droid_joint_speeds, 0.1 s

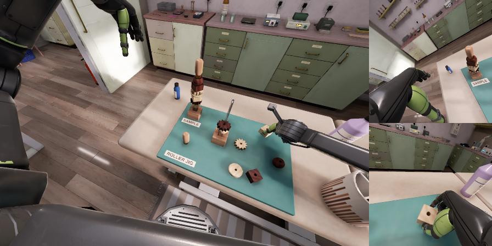R joints 67 60 -89 102 -151 64 -59, 549 -335 89, 30 22 -93, 62 -79 1, 24, tips 15 19 124, 15 73 125, 6 44 63, -10 41 57, -21 41 51. L joints 103 47 -65 93 74 -98 41, 533 246 457, 0 0 -100, -100 0 0, 96, tips 15 12 123, 21 -106 124, 4 -106 125, -13 -107 122, -28 -104 102. Torso joints 405. Camera 99 11 629, 62 10 -77, 16 -99 0

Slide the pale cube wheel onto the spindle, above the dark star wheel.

[0.46, 0.15, 0.00, 0.43, 0.43, 0.10, -0.50, 0.90, 0.000, 0.000, 0.000, 0.000, 0.000, 0.000, 0.000, 0.000, 0.000, 0.000, 0.000, 0.000, 0.000, 0.000, 0.000, 0.00, 0.00, 0.00, -0.01, 0.00, 0.00, -0.01, 0.00, 0.000, 0.000, 0.000, 0.000, 0.000, 0.000, 0.000, 0.000, 0.000, 0.000, 0.000, 0.000, 0.000, 0.000, 0.000, -0.001]
